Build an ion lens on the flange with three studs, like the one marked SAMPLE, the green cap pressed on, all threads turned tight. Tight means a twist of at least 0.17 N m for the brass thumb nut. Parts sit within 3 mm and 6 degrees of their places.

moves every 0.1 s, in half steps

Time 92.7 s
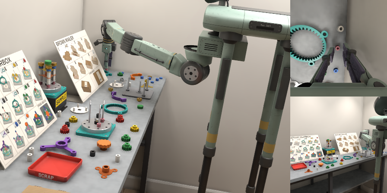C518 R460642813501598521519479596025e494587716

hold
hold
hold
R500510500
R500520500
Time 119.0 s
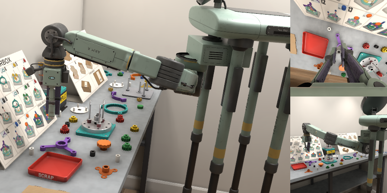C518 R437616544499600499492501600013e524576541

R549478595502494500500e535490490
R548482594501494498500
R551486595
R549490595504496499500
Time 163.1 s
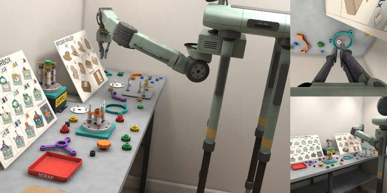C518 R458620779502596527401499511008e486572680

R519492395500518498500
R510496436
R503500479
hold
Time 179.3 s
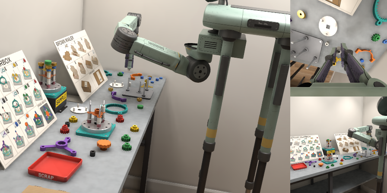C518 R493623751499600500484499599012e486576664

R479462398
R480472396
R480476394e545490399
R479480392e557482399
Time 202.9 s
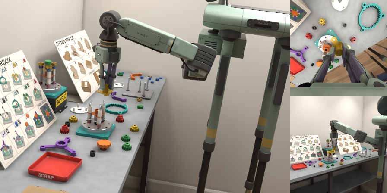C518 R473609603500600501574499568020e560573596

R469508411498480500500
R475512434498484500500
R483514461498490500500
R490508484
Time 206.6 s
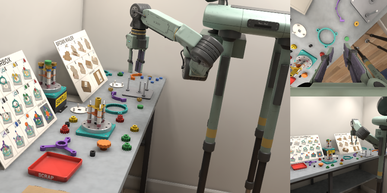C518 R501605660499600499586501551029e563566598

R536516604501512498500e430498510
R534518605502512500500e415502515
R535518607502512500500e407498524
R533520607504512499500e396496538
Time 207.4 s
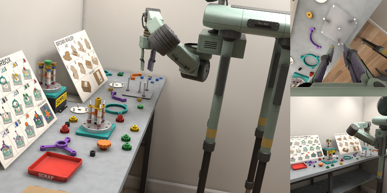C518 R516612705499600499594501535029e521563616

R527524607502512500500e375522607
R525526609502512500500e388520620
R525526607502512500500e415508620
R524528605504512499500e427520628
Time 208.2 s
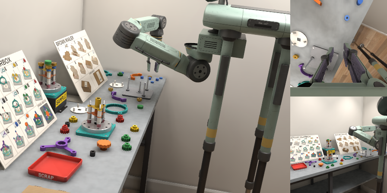C518 R526625750500600499598500517029e487571669

R515546599502512501500
R510552590502512501500
R507556574502512500500
R503548547504510499500
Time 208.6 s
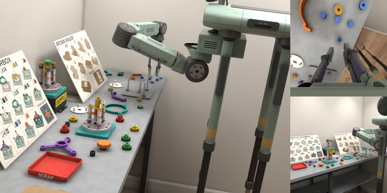C518 R528634767500600499600500509029e485575690

R501536520
R499520506
hold
R500500502500502500500
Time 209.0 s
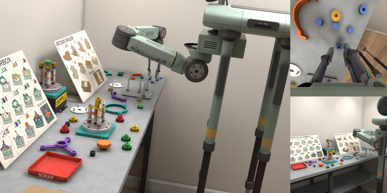C518 R529641771500600500600500506029e484578692

hold
R500500500500500500500
R498502499
R498514500
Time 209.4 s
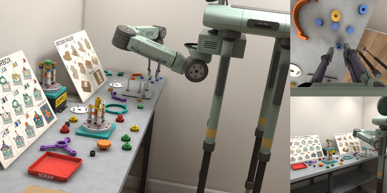C518 R529640772500600500600500506029e484578693

R500526502
R500528502
R500522500500500500483
R500514498
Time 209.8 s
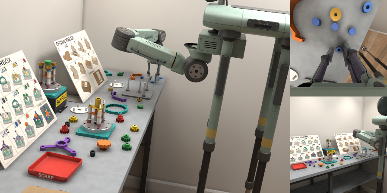C518 R529646772500600500600500506028e484580693

hold
hold
R500500500
hold
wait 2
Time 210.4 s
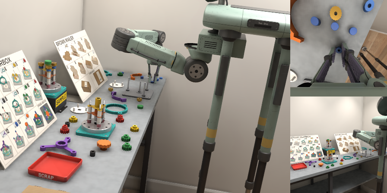C518 R528647772500600500600500506017e484580693

hold
R500480500
R500458500
R499442494
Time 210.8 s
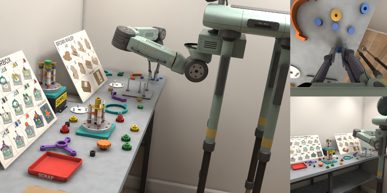C518 R528641771500600500600500506017e484578693

R496436482500502500500
R485438454
R477444427500504500500e500488420
R473456408e500502402
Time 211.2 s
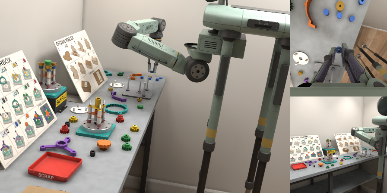C518 R526629762500600501600500504017e485574682

R471466400498504500500
R471472400
R470476396498504499500
R468478397498504499500
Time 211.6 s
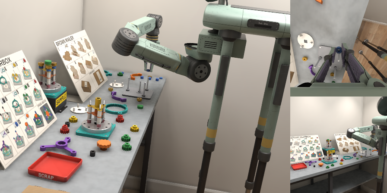C518 R519622741500600501600500501017e487576657

R468480397e546500379
R470484396498504499500e559496382
R467484395e573494381
R468486397498504500500e587488386
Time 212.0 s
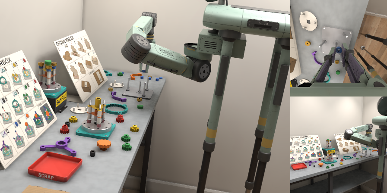C518 R512618716500600501600500499017e499577631

R467486395e598488391
R469486394498504500500e605492402
R468488397e608494416
R468488397498504499500e607496428
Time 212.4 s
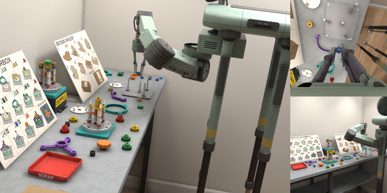C518 R505615693500600501600500496017e522576609

R470488396e607494440
R468490397498502500500e606490453
R467490395498504500500e602490462
R467490395500504500500e595488474
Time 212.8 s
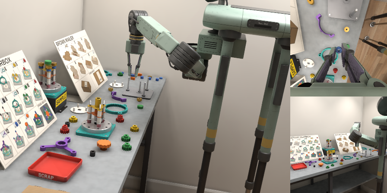C518 R498612671500600501600500493017e544575599

R468490397e578494482
R468492397498504500500e570488490
R468492397e554494494
R467492395498504500500e549492497
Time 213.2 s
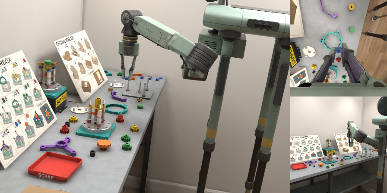C518 R492611649501600501600499491017e560573596

R466494395e539490499
R466494395499502502500e526498498
R466494395499504502500e511510495
R466496395498504500500e503508497
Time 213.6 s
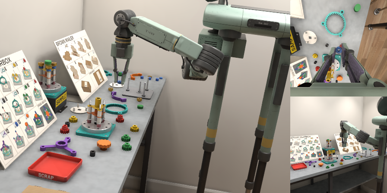C518 R486609629500600501599500488017e566573595

R466498395e505486505
R467498395498502500500e499484506
R467498395498504500500e488500501
R465502393498504500500e477512497
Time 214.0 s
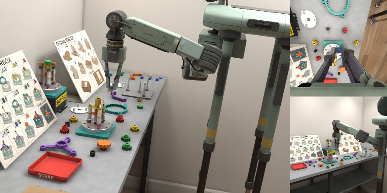C518 R479609606500600501599500486017e565572596

R464504399498504500500e471512498
R468508407e469510501
R470512416496502501500
R478516441496502501500
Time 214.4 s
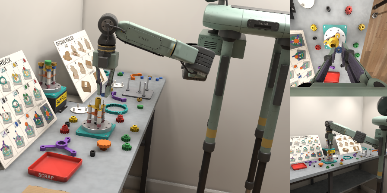C518 R473610585500600501599500484017e558575595

R486516466498502500500
R491512486
hold
hold
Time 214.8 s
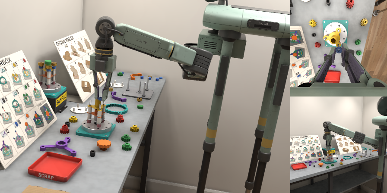C518 R471612581500600500599500483017e556576595

hold
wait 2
R500514500
R500528500
R500528500
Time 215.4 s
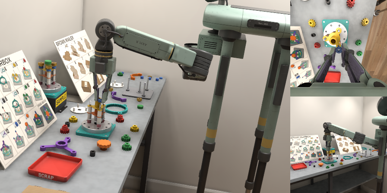C518 R471615581500600500599500483017e557577595

R500522502
R500524500
R500530500500500502510
R500522500500500502507
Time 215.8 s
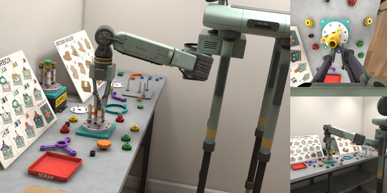C518 R471620581500600500599500483017e558580594

R500508500
hold
hold
hold
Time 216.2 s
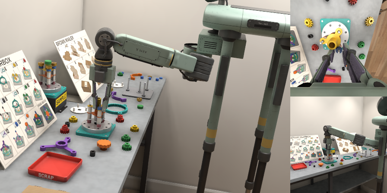C518 R471622581499600500599501483024e558581594

R500480500
R500458500
R500436500
R501424504500502500500
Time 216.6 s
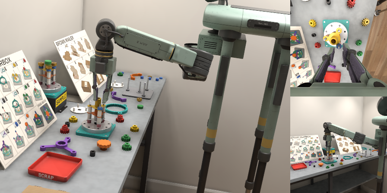C518 R471612581499600500599501483024e557577595

R506426519498512499500
R513440538498522499505
R522458567498532500500
R530470587498536500500
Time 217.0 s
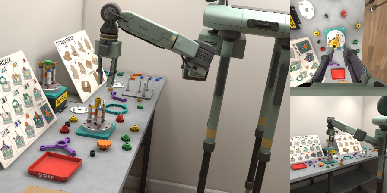C518 R474600592499600499594500465029e559571597

R535480597498538500500
R536486601500538500500
R534492601500538500500
R534494603500540500500
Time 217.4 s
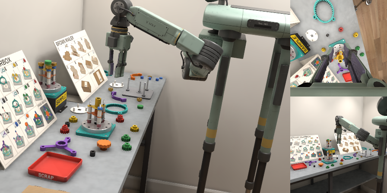C518 R481597611498600497582500443029e565569597

R534496605500540500500e510498500
R536498603500538500500e506496501
R534500603500538502500e498498500
R534502603502538501500e490502500
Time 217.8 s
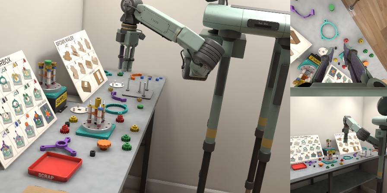C518 R489597633496600496562500422029e566569597

R534504603502538500500e480498503
R534504603500540500500e472496504
R535506607500540502500e466494506
R534508605502540501500e461494507
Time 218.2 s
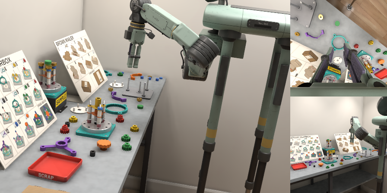C518 R497598658493600497534499406029e561567598

R534508603502538501500e453490511
R534508605502540501500e447484518
R534508605500538502500e436484523
R534508605502538501500e414496528
